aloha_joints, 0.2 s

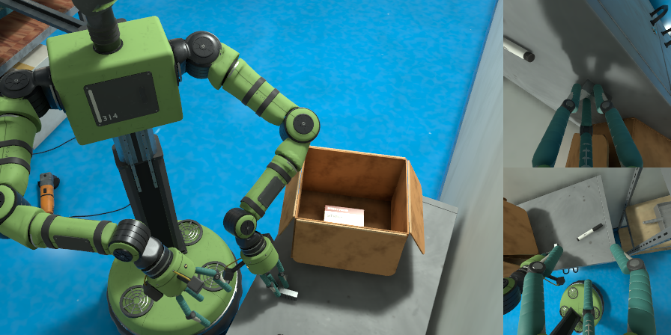R joints 82 19 -81 80 -105 55 -3, 616 59 251, 40 52 -76, 87 -47 13, 80. L joints 61 42 -93 97 -147 76 4, 530 251 27, 43 30 -86, -79 -34 -51, 23. Torso joints 885. Camera 1064 -2 1236, -60 21 -77, 33 94 -1
[1.062, 0.738, -1.621, 1.697, -2.573, 1.332, 0.065, 0.23, 1.424, 0.331, -1.408, 1.394, -1.831, 0.954, -0.047, 0.78, 0.885]

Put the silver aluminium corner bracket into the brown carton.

[1.084, 0.761, -1.610, 1.767, -2.549, 1.379, 0.069, 0.13, 1.425, 0.333, -1.408, 1.399, -1.832, 0.956, -0.044, 0.78, 0.885]
